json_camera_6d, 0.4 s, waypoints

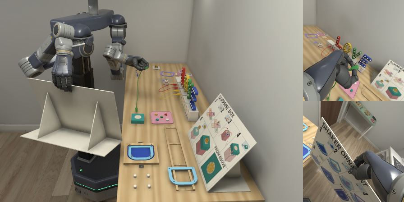R -353 -56 1015, -5 82 57, 10 57 -82, 0, tips 18 46 122, 20 59 125, 5 54 125, -11 48 119, -28 54 110. L -29 -185 1394, 67 71 -20, -60 36 -72, 2, tips 18 -34 106, 18 -57 108, 7 -45 63, -10 -43 56, -22 -42 51. Base. Camera 1667, 4 -88 -47
{"right": {"position": [-0.353, -0.056, 1.015], "rotation": [0.993, -0.014, 0.114, 0.101, 0.569, -0.816], "gripper": 0.000, "thumb": [0.018, 0.046, 0.122], "index": [0.020, 0.059, 0.125], "middle": [0.005, 0.054, 0.125], "ring": [-0.011, 0.048, 0.119], "little": [-0.028, 0.054, 0.110]}, "left": {"position": [-0.029, -0.185, 1.394], "rotation": [0.436, -0.603, -0.668, -0.599, 0.360, -0.715], "gripper": 0.002, "thumb": [0.018, -0.034, 0.106], "index": [0.018, -0.057, 0.108], "middle": [0.007, -0.045, 0.063], "ring": [-0.010, -0.043, 0.056], "little": [-0.022, -0.042, 0.051]}, "base": [0.000, 0.000, 0.000]}

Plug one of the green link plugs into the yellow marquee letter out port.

{"right": {"position": [-0.352, -0.058, 1.015], "rotation": [0.993, -0.014, 0.114, 0.102, 0.568, -0.816], "gripper": 0.000, "thumb": [0.011, 0.076, 0.104], "index": [0.019, 0.033, 0.112], "middle": [0.005, 0.044, 0.119], "ring": [-0.011, 0.044, 0.118], "little": [-0.027, 0.053, 0.110]}, "left": {"position": [0.034, -0.160, 1.486], "rotation": [0.593, -0.565, -0.574, -0.388, 0.424, -0.818], "gripper": 0.000, "thumb": [0.020, -0.049, 0.098], "index": [0.022, -0.042, 0.098], "middle": [0.007, -0.045, 0.063], "ring": [-0.011, -0.044, 0.055], "little": [-0.022, -0.042, 0.051]}, "base": [0.000, 0.000, 0.000]}
